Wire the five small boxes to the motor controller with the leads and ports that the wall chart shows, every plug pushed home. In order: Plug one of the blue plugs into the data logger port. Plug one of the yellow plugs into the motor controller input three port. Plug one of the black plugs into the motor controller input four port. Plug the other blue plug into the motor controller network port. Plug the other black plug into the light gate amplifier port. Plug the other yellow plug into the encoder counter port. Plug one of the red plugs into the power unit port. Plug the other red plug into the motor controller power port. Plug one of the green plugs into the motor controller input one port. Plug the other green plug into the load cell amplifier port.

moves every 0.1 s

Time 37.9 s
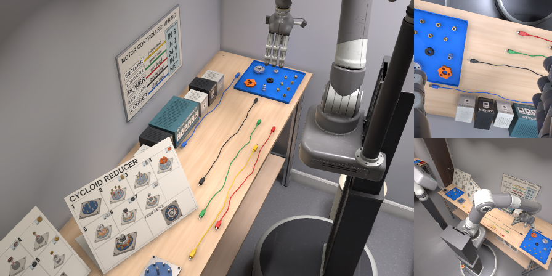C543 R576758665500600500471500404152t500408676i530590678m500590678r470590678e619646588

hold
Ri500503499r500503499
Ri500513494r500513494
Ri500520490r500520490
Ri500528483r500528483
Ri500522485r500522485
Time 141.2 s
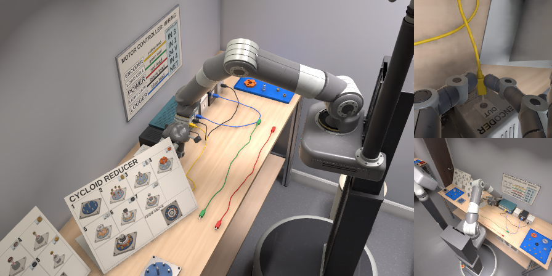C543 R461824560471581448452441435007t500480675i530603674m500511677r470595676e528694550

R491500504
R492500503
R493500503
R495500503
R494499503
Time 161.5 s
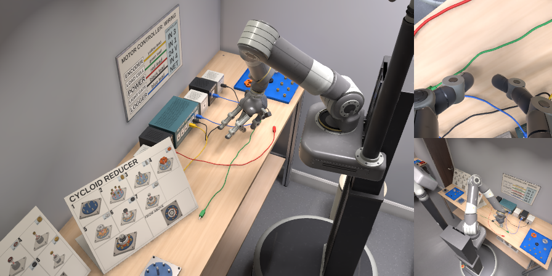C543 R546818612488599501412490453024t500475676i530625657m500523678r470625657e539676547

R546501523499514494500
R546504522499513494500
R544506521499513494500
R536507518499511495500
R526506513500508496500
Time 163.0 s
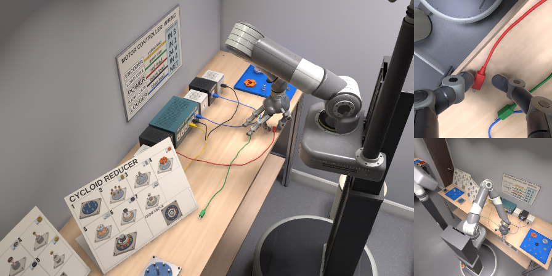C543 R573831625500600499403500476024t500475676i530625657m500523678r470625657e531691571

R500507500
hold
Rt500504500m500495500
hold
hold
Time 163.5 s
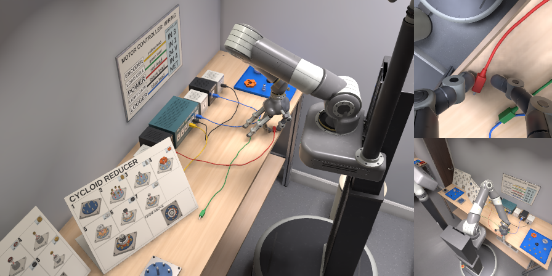C543 R574832625500600500403500476020t500477676i530625657m500520678r470625657e530692571

Rt500504500m500495500
Rt500504500m500496500
Rt500504500m500495500
Rt500505500m500495500
Rt500501500m500499500
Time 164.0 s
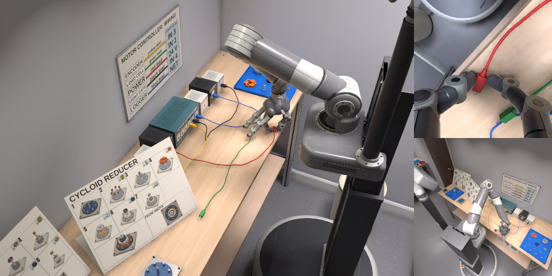C543 R574832625501600500403501476013t500478676i530625657m500515678r470625657e530692571

Rt500507497i500497503m500490495r500497503
Rt500514494i500494505m500480490r500493506
Rt500519492i500493506m500475487r500493506
Ri500492506m500477489r500492506
Ri500492506r500492506
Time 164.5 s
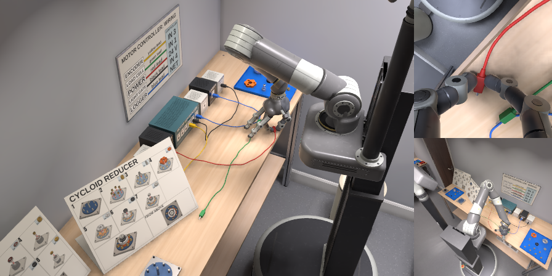C543 R574833625501600500403501476008t500480675i530618662m500512676r470617663e530693571

Rt500516494i500492506r500492506
Ri500492505r500492505
Ri500492505r500492505
Ri500492505r500492505
R497495499i500492505r500492505
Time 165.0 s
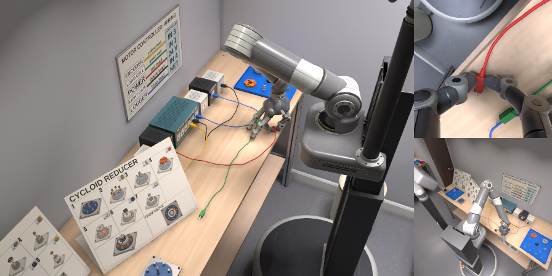C543 R574833625501600500403500476008t500480675i530606671m500512676r470605671e530693571

R495483498500498501500i500492504r500493504
R487474494500494502500t500516493i500493504e508478477
R474473487500488503500
R463479483500484503500i500496502r500498501
R457487481499482502500
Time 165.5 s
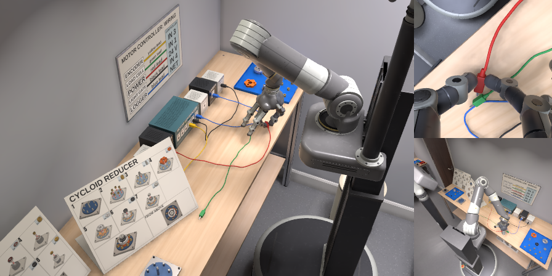C543 R562821620496600500408497460008t500480675i530597676m500512676r470599675e535682558

R455494480499482502500
R453498480499482503500
R453500479499482504500e503499479
R453500479498482504500e501501481
R453500480498482503500
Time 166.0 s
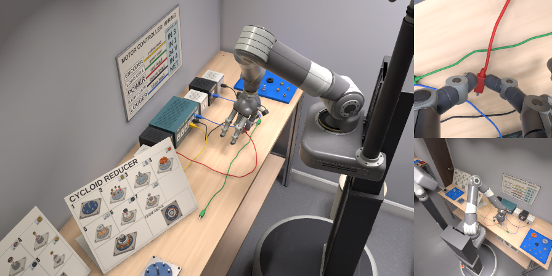C543 R537820609492600496428491432008t500480675i530595677m500512676r470598676e537679544

R452500480498482503500
R453500480498482504500
R453500480498482504500
R454501480498482503500
R454504480497482503500e493512495
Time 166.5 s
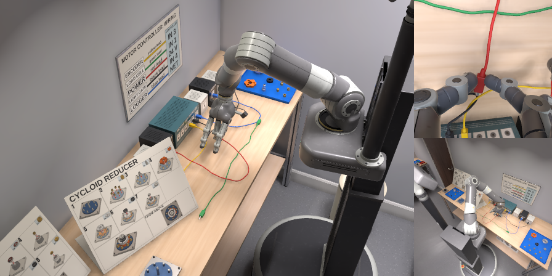C543 R510820598490599489456486411008t500480675i530595677m500512676r470598676e537681538

R455506484497484503500
R456508489498486502500
R462507498499490502500
R470504505
R481500507
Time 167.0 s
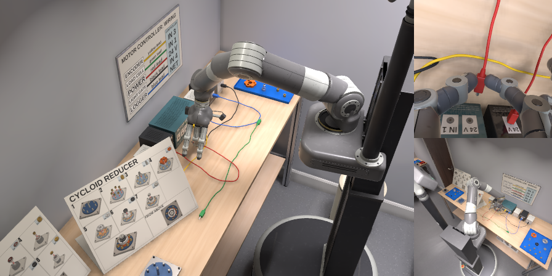C543 R488823594490598484477482404008t500480675i530595677m500512676r470598676e531690540

hold
hold
R500500500
hold
R495500503
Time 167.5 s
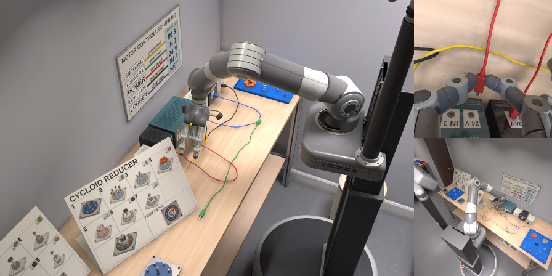C543 R487823595489598484477482404008t500480675i530595677m500512676r470598676e530691541

R486500507
R480501509500501501500
R481501509
R485500507
R489499505
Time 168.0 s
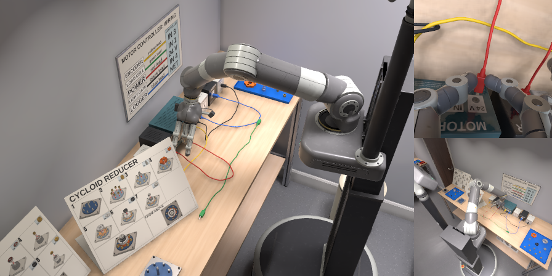C543 R478823599489598484476482405008t500480675i530595677m500512676r470598676e528695545

R492500504
R493500504
R493500504
R491499504
R492500503
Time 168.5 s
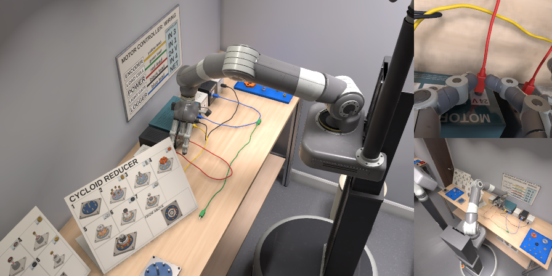C543 R475823601489598484476482405008t500481674i530595677m500512677r470598676e527696547

hold
R494500501
hold
hold
Rt500512496m500481492
R496500500t500505498m500493497
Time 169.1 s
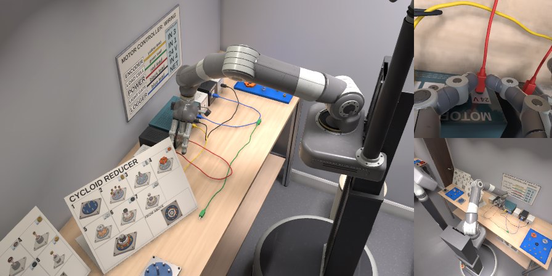C543 R475823601489598484476482405008t500481674i530595677m500513677r470598676e527697547

R497500500t500499500m500501500
R497500500
R498500499
R500500499500500501500
R503501496501503504500
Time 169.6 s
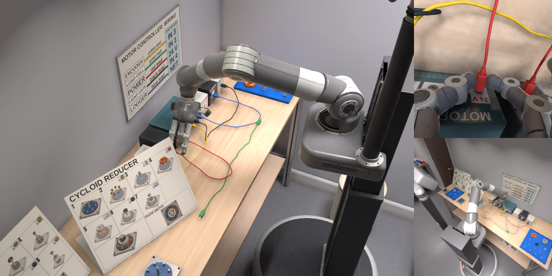C543 R474823601488598484475482405012t500480674i530595677m500515677r470597676e527696546

R507503493502506508500m500498499
R509503491502506509500e507488488
R510503492502506508500t500499501i500530481r500527481e506491490
R506503495501504505500t500503500i500526484m500493498r500523485
R502503498t500508498i500513492m500486495r500512492
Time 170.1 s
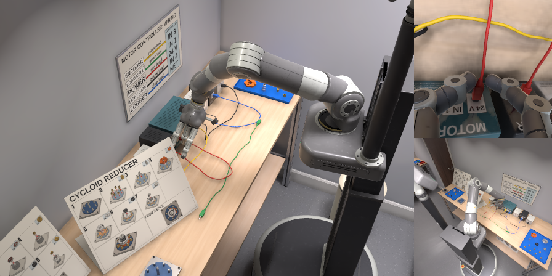C543 R478825598473596489468481407010t500479675i530615665m500512676r470616664e530691542

Rt500515494i500496503m500477489r500493504
R499501501t500517493i500492506m500478488r500492506
Rt500518492i500492505m500476487r500492505
R497500500t500519492i500492505m500476487r500492505
R495498501i500492505r500492505
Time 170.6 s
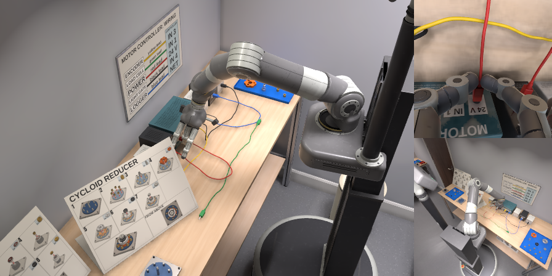C543 R478825598473596489468481407001t500482674i530608670m500506675r470607669e530691542

R493497501i500492505r500492505
R491496502m500476487r500491504
R490497502
R490498502r500495502
R489498503
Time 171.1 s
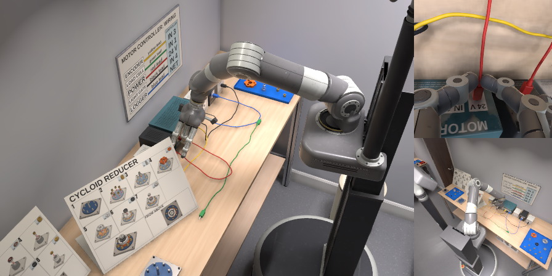C543 R477825598474596489467481407001t500482674i530600675m500506675r470596675e530691542

hold
hold
R494498502
R498499501
R499499500t500514495i500506496m500484492r500507497
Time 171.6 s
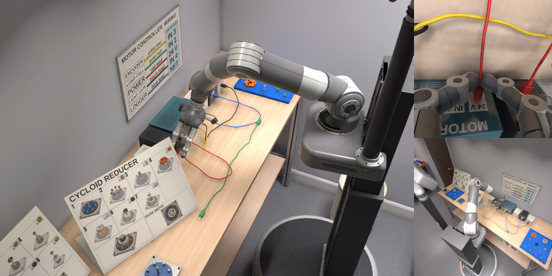C543 R477825598474596489467481407001t500482674i530600675m500506675r470595676e530691542

R499498500t500504499i500517489m500500499r500517491
R499498500t500498501i500518488m500511503r500522487
R500497500t500497501i500516489m500513503
R503492500t500497501i500511491m500513503r500515488
R507488499t500495501r500509492
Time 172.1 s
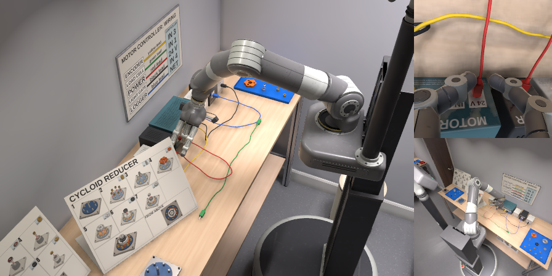C543 R478822598473596489468481407018t500479676i530622659m500520678r470621660e531689542

R515485494500498500500
R521484488501496500500t500497500m500502500
R530488479501491499500i500501499
R538495471501485497500e516484481
R541498467502483497500e517486478
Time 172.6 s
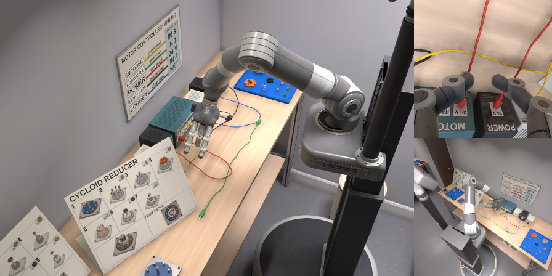C543 R494816587477596487484483403024t500475676i530625657m500522678r470624657e539679536

R541498466502483497500e518485479
R541498466502482497500e519485480
R541499467502482497500e520486480
R538499467502482497500e521487480
R534498466502482497500e521489480
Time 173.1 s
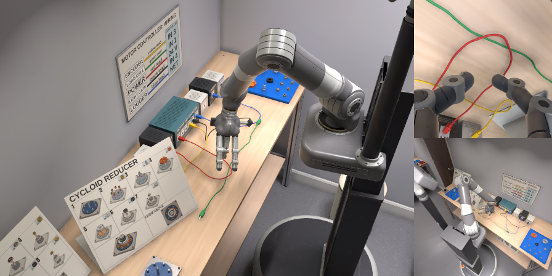C543 R516815568485598485517487402024t500475676i530625657m500522678r470624657e550671524

R526499467502482498500e520491480
R517500469502482498500
R509501470503482498500
R503501470503482498500
R498501470503482499500
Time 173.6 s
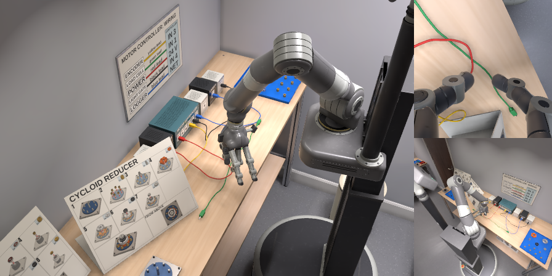C543 R522815551493599486550491414024t500475676i530625657m500523678r470624657e560668513

R494501471503482499500
R490502471503482499500
R486502472503482500500e508508481
R484502472502482500500e506510481
R483502473502482500500
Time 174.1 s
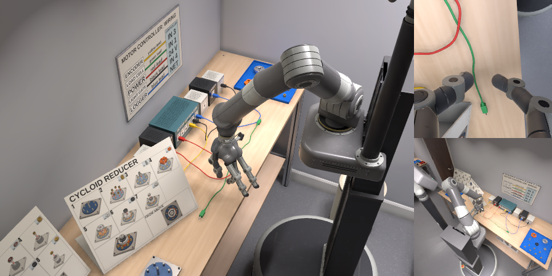C543 R515816536498600490576495436024t500475676i530625657m500523678r470624657e565671503

R482502473503482500500
R482503473503482500500
R482503472503482501500
R482503472503482501500
R481504471503482501500
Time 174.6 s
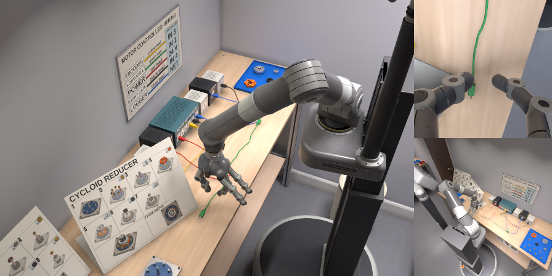C543 R505818521500600497594499466024t500475676i530625657m500523678r470624657e567677494

R480506470503483500500
R482507473502486501500
R486507478501489501500
R493505488
R497501496500499501500
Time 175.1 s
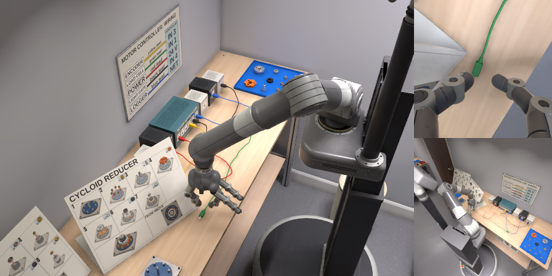C543 R498821510500600500599500485024t500475676i530625657m500523678r470624657e566684488

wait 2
R500500501
hold
R500500501
R500500501
R500500501
hold
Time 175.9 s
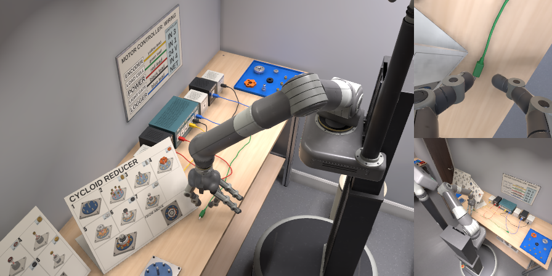C543 R498821510500600500599500485024t500475676i530625657m500523678r470624657e566684489

hold
R499508501500496500500
R498516501500493500500
R497520501500494500500
R497519501500495500500
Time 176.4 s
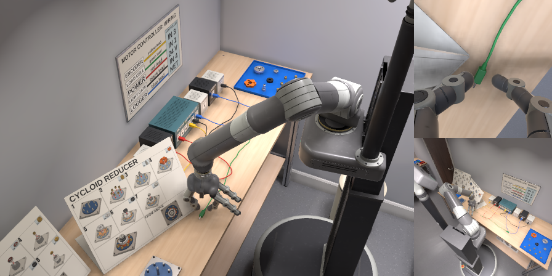C543 R496828510500600500600500493024t500475676i530625657m500523678r470624657e563688488

R499517501e492513497
R500513500e495510497
R500507500e498505498
hold
Rt500504500m500495500
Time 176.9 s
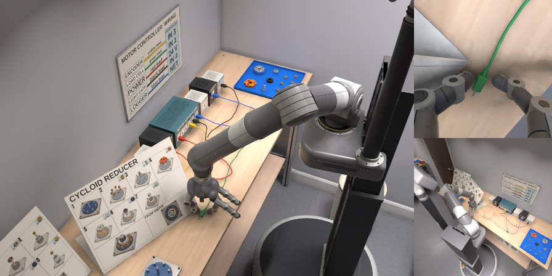C543 R496832510500600500600500495023t500476676i530625657m500522678r470624657e560692487

hold
Rt500505500m500495500
R501501500t500505500m500495500
Rt500505500m500495500
Rt500505500m500495500
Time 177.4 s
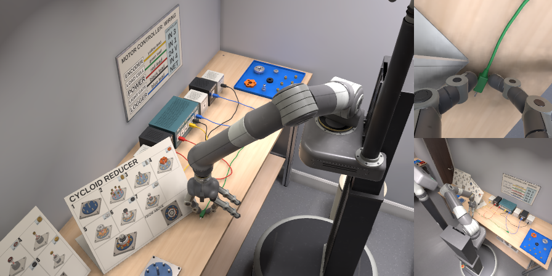C543 R496832510500600500600500495013t500480676i530625657m500517679r470624657e561691487

Rt500505498i500498502m500490496r500498502
Rt500511495i500493506m500481491r500496504
Rt500517492m500473486r500493506
Ri500492506m500475488r500492506
Rt500517493i500492506m500475488r500492506
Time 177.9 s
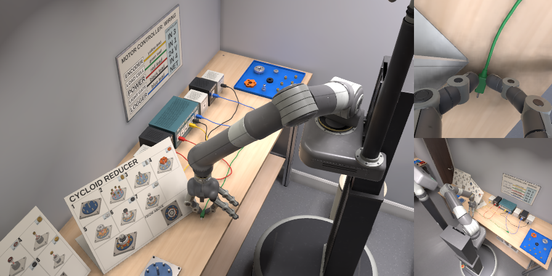C543 R496832510500600500600500495008t500482675i530617664m500514677r470617663e561692487

Ri500492506r500492506
Ri500492505r500492505
Ri500492505r500492505
Ri500492505r500492505
R502494500i500492505r500492505
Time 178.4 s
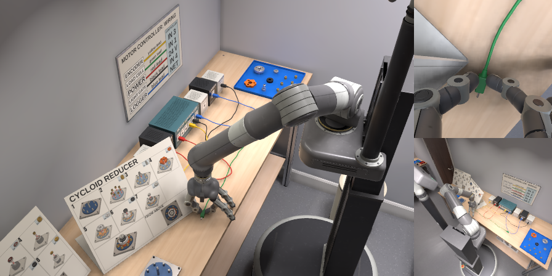C543 R497832510500600500600500495008t500482675i530605672m500514677r470605671e561692487

R506482501500501500500i500492504r500492505
R516475506499506499500r500491504
R531477513498512497500
R538482521498516496500i500496502r500496502
R538486527498518496500
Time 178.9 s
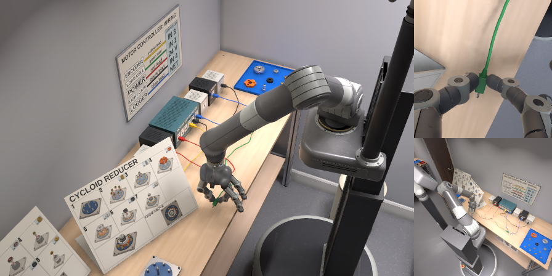C543 R511821517503600497597497475008t500483675i530596676m500514677r470595676e568680491

R534491533498518496500
R529495540497518496500
R525498544497518497500e487490522
R524499546497518497500e485493522
R524499546497517497500e482495525
